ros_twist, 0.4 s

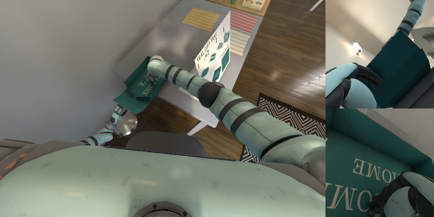R 505 117 812, -21 -12 -97, 83 50 -24, 0, tips 10 29 103, 18 35 103, 4 38 103. L 328 270 783, 86 -42 -27, -24 12 -96, 59, tips 12 -4 105, 17 -75 105, 4 -75 105. Base. Head 6 63. Camera 89 9 1400, 39 4 -92, 10 -100 -1

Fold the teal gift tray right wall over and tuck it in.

right_twist: {linear: {x: 0.000, y: 0.000, z: 0.000}, angular: {x: 0.00, y: 0.00, z: 0.00}}
right_gripper: {position: 0.000}
right_thumb: {thumb_x: 0.000, thumb_y: 0.000, thumb_z: 0.000}
right_index: {index_x: 0.000, index_y: 0.000, index_z: 0.000}
right_middle: {middle_x: 0.000, middle_y: 0.000, middle_z: 0.000}
left_twist: {linear: {x: 0.021, y: -0.011, z: -0.014}, angular: {x: 0.00, y: 0.00, z: 0.00}}
left_gripper: {position: 0.060}
left_thumb: {thumb_x: 0.000, thumb_y: 0.000, thumb_z: 0.000}
left_index: {index_x: 0.000, index_y: 0.000, index_z: 0.000}
left_middle: {middle_x: 0.000, middle_y: 0.000, middle_z: 0.000}
cmd_vel: {linear: {x: 0.000, y: 0.000}, angular: {z: 0.000}}
head: {pan: 0.00, tilt: 0.00}
